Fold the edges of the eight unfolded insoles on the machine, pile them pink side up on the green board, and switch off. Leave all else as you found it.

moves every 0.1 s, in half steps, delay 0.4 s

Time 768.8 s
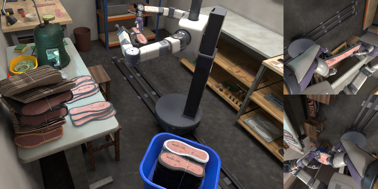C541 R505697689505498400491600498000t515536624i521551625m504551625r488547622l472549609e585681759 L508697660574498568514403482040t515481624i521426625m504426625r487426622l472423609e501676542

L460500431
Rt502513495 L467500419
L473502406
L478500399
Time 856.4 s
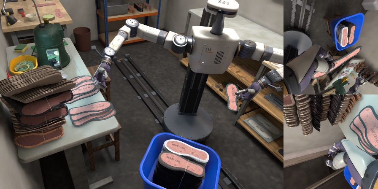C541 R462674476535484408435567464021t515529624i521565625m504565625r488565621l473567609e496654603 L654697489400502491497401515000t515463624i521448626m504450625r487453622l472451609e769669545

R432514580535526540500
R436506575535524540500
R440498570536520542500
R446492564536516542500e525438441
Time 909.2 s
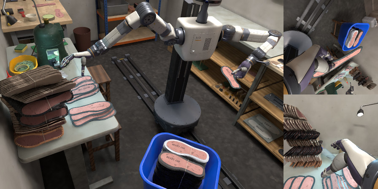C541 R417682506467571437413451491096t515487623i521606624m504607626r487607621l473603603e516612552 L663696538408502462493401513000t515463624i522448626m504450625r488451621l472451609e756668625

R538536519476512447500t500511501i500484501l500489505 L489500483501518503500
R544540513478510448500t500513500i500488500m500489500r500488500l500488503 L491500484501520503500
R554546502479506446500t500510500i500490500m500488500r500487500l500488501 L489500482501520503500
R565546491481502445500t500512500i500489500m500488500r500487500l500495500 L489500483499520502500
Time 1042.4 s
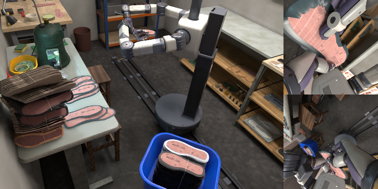C541 R491696683544498410489599492000t516537624i521552626m504551625r487548622l472549609e556667736 L526697673597492521494401486000t515465624i522451625m504449624r488454621l472451609e491684576

Lt499507499i500490500m500491500r500489500l500491500
Lt499520499i500473499m500482501r499473502l500476500
Li500472498m500479501r500471501l500474500
Lt500509500i500482499m500484501r500481500
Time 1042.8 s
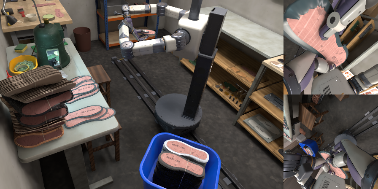C541 R491696683544498410489599492000t516537625i522552626m505550625r487548621l472549609e556667736 L526697673597492521494401487004t516468625i521450625m504448624r488453621l472450609e491684577

Ll500491500
Li500500501r500499499l500497500
hold
hold
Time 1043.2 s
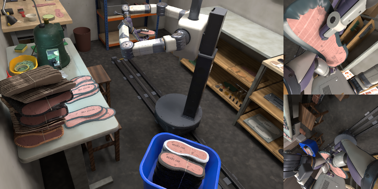C541 R491696683544498410489599492000t516537625i522551626m505550625r487548621l472549609e556667736 L526697673597492521494401486045t515486624i521424625m504428625r488425623l472425609e491684577

Lm500499500
hold
L490502499
L463504491
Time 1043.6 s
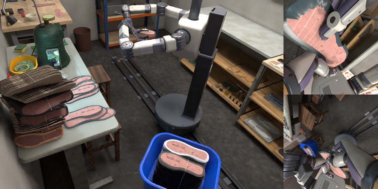C541 R491696683544498410489599492000t516537625i522551626m505550625r487548621l472549609e556667736 L526697673597492521494401486047t515484624i521422626m504423625r488422622l472420609e491684577

L440506483500498500500
L431506474502492501500
R500500500500506500500 L436504465502482501500e504492453
R502500501500520500500 L445502451503468503500
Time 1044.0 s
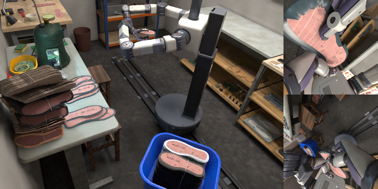C541 R491696683544498410489599492000t516537625i522551626m505550625r487548621l472549609e556667736 L525697673597492521494401487047t515484624i521422626m504422625r488422621l472420609e491684577

R505498504500532500500 L455500446505454504500
R508498507500538500500 L461502448504446506500
R507498511500540500500 L465502456504444506500
R505500517500540500500 L465502467504444506500
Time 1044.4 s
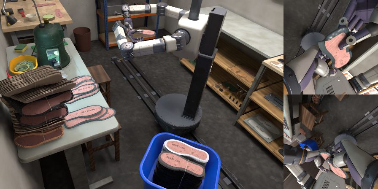C541 R491697683543498410489599493000t516537625i522551626m505550625r487548621l472549609e557667737 L513699668596492527495401486047t515484624i521422626m504422625r488422621l472420609e491683572

R505500521500540500500 L466502476504444506500
R507500523500540500500 L470502488502444507500
R507500528500540500500 L477502492500452506500
R508500532500540500500 L488500498501472503500
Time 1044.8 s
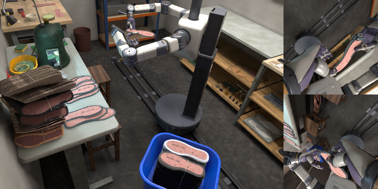C541 R491696684516498401487599496000t516537625i522551626m505550625r487548621l472549609e570666751 L503699659578494562506402482047t515484624i521422626m504422625r488422621l472420609e500682545

R507500534500540500500
R508500539500540500500
R509500535500534500500
R507498522500520500500
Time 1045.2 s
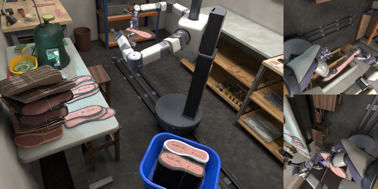C541 R491696689488498401486599500000t516537625i522551626m505550625r487548621l472549609e583665759 L496699657553495585516402485047t515484624i521422626m504422625r488422621l472420609e506679534

hold
hold
Rt501516494i498490496m500496498r501498500
hold
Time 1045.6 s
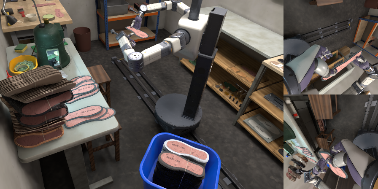C541 R492696696464498407486599503000t516537625i522551626m505550625r487548621l472549609e593663764 L496699657551495586516403484047t515484624i521422626m504422625r488422621l472420609e506679534

hold
hold
hold
hold
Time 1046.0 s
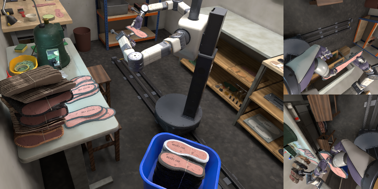C541 R492696696463498407486599504000t516537624i521551626m505550625r487548622l472549609e593663764 L496699657552495586516403485047t515484624i521422626m504422625r488422621l472420609e506679534

hold
hold
hold
hold
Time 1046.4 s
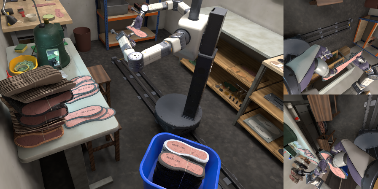C541 R492696696463498407486599503000t516537624i521552626m504550625r488548622l472549609e593663764 L496699657552495586516403485047t515484624i521422626m504422625r488422621l472420609e506679534

hold
hold
hold
hold
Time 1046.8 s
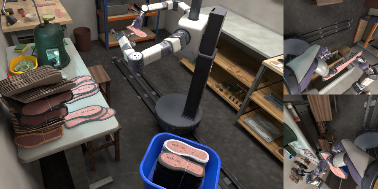C541 R492696696463498407486599503000t516537624i521552626m504550625r488548622l472549609e593663764 L496699657552495586516403485047t515484624i521422626m504422625r488422621l472420609e506679534

hold
hold
hold
hold
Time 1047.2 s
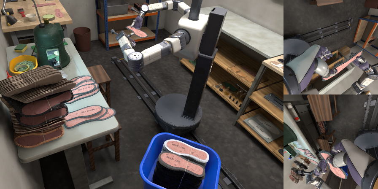C541 R492696696463498407486599503000t516537624i521552626m504550625r488548622l472549609e593663764 L496699657552495586516403485047t515484624i521422626m504422625r488422621l472420609e506679534

hold
hold
hold
hold
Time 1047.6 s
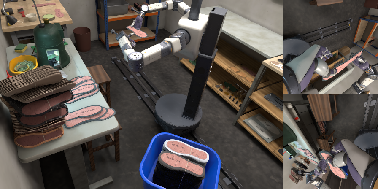C541 R492696696463498407486599503000t516537624i521552626m504550625r488548622l472549609e593663764 L496699657552495586516403485047t515484624i521422626m504422625r488422621l472420609e506679534

hold
hold
hold
hold
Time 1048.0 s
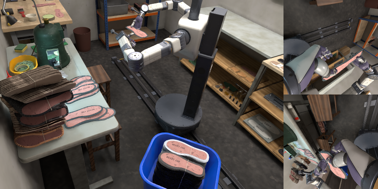C541 R492696696463498407486599503000t516537624i521552626m504550625r488548622l472549609e593663764 L496699657552495586516403485047t515484624i521422626m504422625r488422621l472420609e506679534

hold
hold
hold
hold
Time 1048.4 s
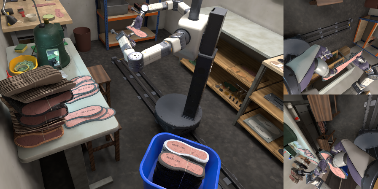C541 R492696696463498407486599503000t516537624i521552626m504550625r488548622l472549609e593663764 L496699657552495586516403485047t515484624i521422626m504422625r488422621l472420609e506679534

hold
hold
hold
L509488512493500495500t500495500i500506500m500504500r500505500l500505500e489486513
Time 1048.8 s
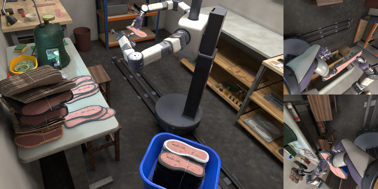C541 R492696696463498407486599503000t516537624i521552626m504550625r488548622l472549609e593663764 L496699657552495586516403485047t515484624i521422626m504422625r488422621l472420609e506679534

L518478527489500490500
L526480541t500495500i500506500m500504500r500505500l500505500
L528492546t500496500i500506500m500504501r500505500l500505500
L525498543499500497500t500496500i500506500m500504501r500505500l500505500
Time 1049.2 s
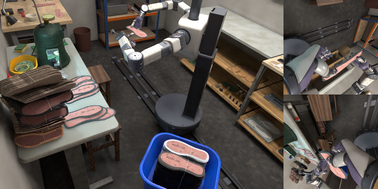C541 R492696696463498407486599503000t516537624i521552626m504550625r488548622l472549609e593663764 L496699657552495586516403485047t515484624i521422626m504422625r488422621l472420609e506679534

L521498537t500496500i500506500m500505500r500505500l500505500
L514498522t500496500i500506500m500506500r500505500l500505500
R500500500 Lt499496500i500506500m500506500r500505500l500505500
Lt499496500i500506500m500505500r500505500l500505500
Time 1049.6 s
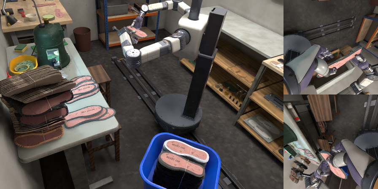C541 R492696696463498407486599503000t516537624i521552626m504550625r488548622l472549609e593663764 L500696664551497586512401490036t515479624i521430626m504427625r488428621l472426609e502677540

Lt500495500i500506500m500506500r500505500l500506500
Lt500495500i500507500m500506500r500505500l500506500
Lt500495500i500507500m500506500r500505500l501506500
Lt500495500i500507499m500506499r500505500l501506500
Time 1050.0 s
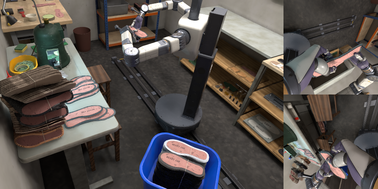C541 R492696696463498407486599503000t516537624i521552626m504550625r488548622l472549609e593663764 L503696669551497586511401490024t515474624i521438626m504434626r488435621l472433609e499677544

Lt500495500m500506499r500505500l500506500
Lt500495500m500505500r500505500l500505500
Lt500500499i499501500m500504501r500505500
Lt500494498i499504499m500500499r500507500l500505500
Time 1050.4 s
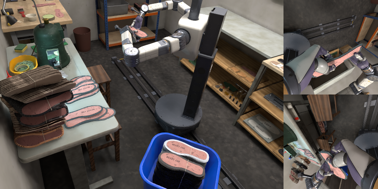C541 R492696696463498407486599503000t516537624i521552626m504550625r488548622l472549609e593663764 L503696669551497586511401490010t515468624i521445626m504441626r488441622l472440609e499677544

Lt501488496i499508497m500500498
Lt502483495i499511496m500501498
Li499511495
Lt501485495i499513495m500502500r501503498
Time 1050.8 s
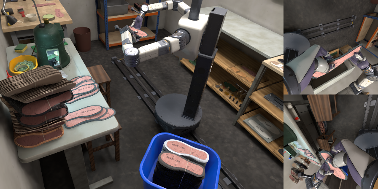C541 R492696696463498407486599503000t516537624i521552626m504550625r488548622l472549609e593663764 L503696669551497586511401490003t515465625i521447626m504448626r488447622l472446609e499677544

Lr501504498l500501500
Lr500503498
Lr500502499
hold
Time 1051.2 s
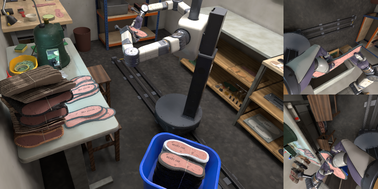C541 R492696696463498407486599503000t516537624i521552626m504550625r488548622l472549609e593663764 L503696669551497586511401490000t515463624i521448626m504448624r487452622l472450609e499677544

Rt500509497i500494498m500498499
Rt500502500i500499500m500499500r500499500
Rt500498500i500502500m500502500r500502500l500502500
Rt500497500i500507501m500504500r500504500l500504500
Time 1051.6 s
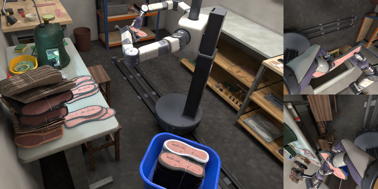C541 R492696696463498407486599503000t516537624i521552626m504550625r488548622l472549609e593663764 L503696669551497586511401490000t515463624i522448626m504449624r487452621l472451609e499677544

Rt500493499i500510499m500508500r500511500l499508500
Rt499480499i500525498m500523501r499524501l500525500
Rt499479499i500522499m500519500r500523500l500525501
Rt499489500i500516499r501515499
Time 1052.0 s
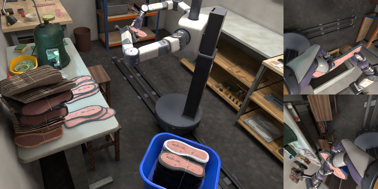C541 R492696696463498407486599503002t516534625i521552626m504551625r488548622l472550609e593663764 L503696669551497586511401490000t515463624i522448626m504449624r487452622l472451609e499677544

Rm500508499r501509499l501509499
Ri500501500m500505500
hold
hold
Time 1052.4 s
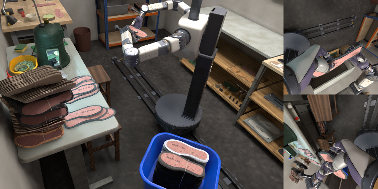C541 R492696696463498407486599503043t515515624i521575626m504572625r487572623l472575610e593663764 L503696669551497586511401490000t515463624i522448626m504449624r487452622l472451609e499677544

Lm500502499
hold
R504500508
R512500527
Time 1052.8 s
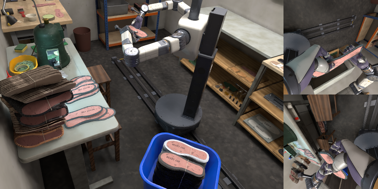C541 R492696696463498407486599503047t515516624i521578625m504577625r488578622l472580609e593663764 L503696669551497586511401490000t515463624i522448626m504449624r487452622l472451609e499677544

R518502546
R521502554e530502511
R521502554e528500510 L491498490500492500500
R521500554e529500508 L466492465500472500500
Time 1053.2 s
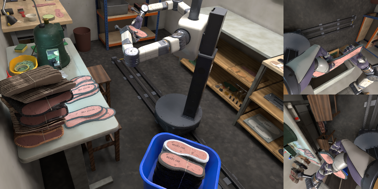C541 R493696697463498407486599503047t515516624i521578626m504577625r488578622l472580609e594663764 L503696669551497586511401490000t515463624i522448626m504449624r487452622l472451609e499677544

R520502547 L443486440500452500500
R512500525 L429482424500444500500
R504498508 L423482418500442500500
L418486412500444500500
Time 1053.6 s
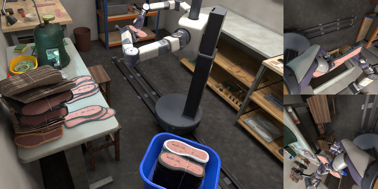C541 R496696706463498407486599503047t515516624i521578626m504577625r488578622l472580609e599664766 L503696669550497586511401490000t515463624i522448626m504449624r487452622l472451609e500677543

L417490410500444500500
L417492405500446500500
L419494404499450502500
L420494402499452502500
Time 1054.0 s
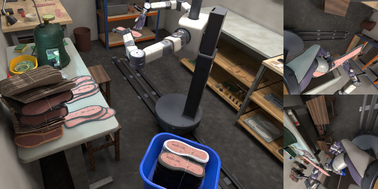C541 R499696712463498407486599503047t515516624i521578626m504577625r488578622l472580609e603664767 L486692653512497599514401495000t515463624i522448626m504449624r487452622l472451609e512670525

L420496402500452500500
L421498398502452501500
L424500397502454501500
L426500396500456500500
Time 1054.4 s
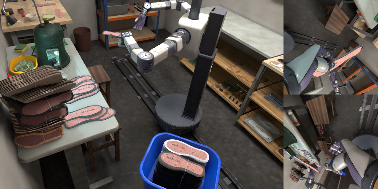C541 R499696712463498407486599503047t515516624i521578626m504577625r488578622l472580609e603664767 L470691637480497598515401500000t515463624i522448626m504449624r487452622l472451609e521668517

L426502396500456500500e527500484
L429502395500458500500t500486495i498513494m500502498e524502487
L432502396500458500500e518500489
L432502392500458500500e513496492
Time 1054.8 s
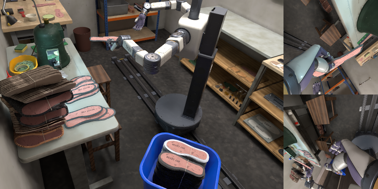C541 R499696712463498407486599503047t515516624i521578626m504577625r488578622l472580609e603664767 L451691614447496585515401505000t515463624i522448626m504449624r487452622l472451609e531665510

L436506393500458500500e508498496
L437508389500458500500e505500498
L438508387500458500500e500500500
L438508385500458500500e495502502
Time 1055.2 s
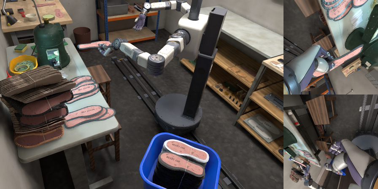C541 R499696712463498407486599503047t515516624i521578626m504577625r488578622l472580609e603665767 L436691592425496566513401509000t515463624i521449626m504449623r487452622l472451609e535665507

L441510389500458500500
L443512389500456500500
L444512387500456500500
L446512386498456499500
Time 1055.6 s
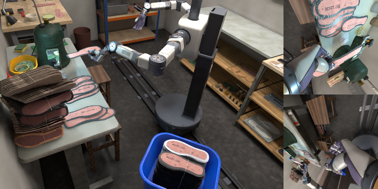C541 R499696712463498407486599503047t515516624i521578626m504577625r488578622l472580609e603665767 L423692568409496542509401512000t515463624i521449626m504449623r487452622l472451609e536665507

L448512387500456500500
L448516387500456500500
L457516405500462500500e465506522
L475510443500476500500e478502514
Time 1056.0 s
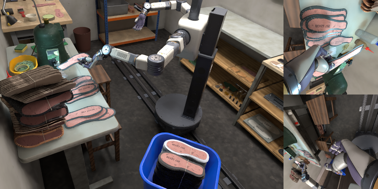C541 R499696712463498407486599503047t515516624i521578626m504577625r488578622l472580609e603665767 L413694548402496517506401514000t515463624i521449626m504449623r487452622l472451609e533666508

L491502482e490498505
Le498500499
hold
hold
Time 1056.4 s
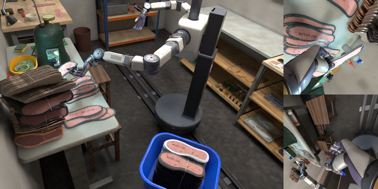C541 R499696712463498407486599503047t515516624i521578626m504577625r488578622l472580609e603664767 L402697523401496486501401515000t515463624i521449626m504449623r487452622l472451609e526668513

hold
hold
hold
hold
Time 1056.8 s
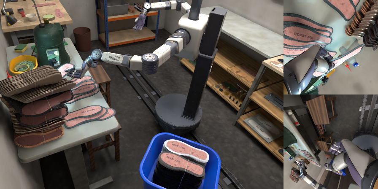C541 R499696712463498407486599503047t515516624i521578626m504577625r488578622l472580609e603665767 L402697522401496485501401515000t515463624i521449626m504449623r487452622l472451609e526668513

L500500500
hold
hold
L476500490
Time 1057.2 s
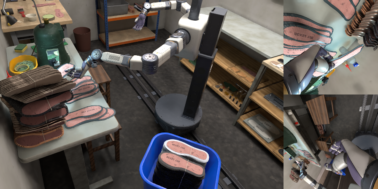C541 R499696712463498407486599503047t515516624i521578626m504577625r488578622l472580609e603665767 L402697522401496485501401515000t515463624i521449626m504449623r487452622l472451609e526668513

L452500479502498501500
L437502474
L438502476502496501500
L440500477502496501500
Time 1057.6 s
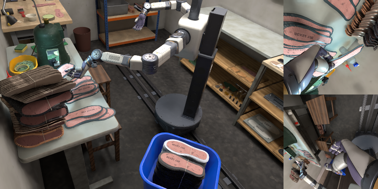C541 R499696712463498407486599503047t515516624i521578626m504577625r488578622l472580609e603665767 L402698522401496485501401515000t515463624i521449626m504449623r487452622l472451609e526668513

L442500478504494501500
L451500483502490501500
L461500491500486500500
L467498497500484500500
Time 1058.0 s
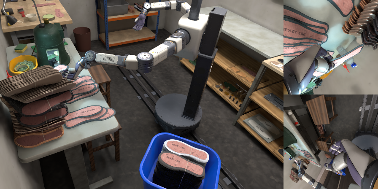C541 R499697712463498407486599503047t515516624i521578626m504577625r488578622l472580609e603665767 L391698517401496483501401514000t515463624i521449626m504449623r487452622l472451609e518670520

L470500500500484500500
L483502511500484500500
L497502522499484502500
L504504520499488502500e495494507
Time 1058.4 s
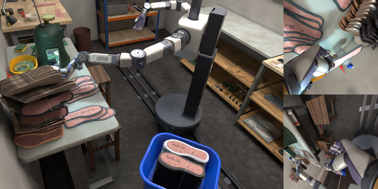C541 R499696712463498407486599504047t515516624i521578626m504577625r488578622l472580609e603665767 L380698514403496476501401513000t515463624i521449626m504449623r487452622l472451609e506672533

L504506514500492500500
L503506510500494500500
L502506511500494500500
L504504512500492500500t499486495m500501500r501503499
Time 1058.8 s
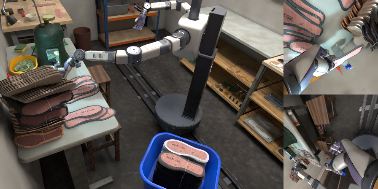C541 R499697712463498407486599503047t515516624i521578626m504577625r488578622l472580609e603665767 L377698515406496467499401513000t515463624i521449626m504449623r487452622l472451609e502672538

L505500517500490500500
L505500521500488500500
L506500525500488500500
L506498532500488500500
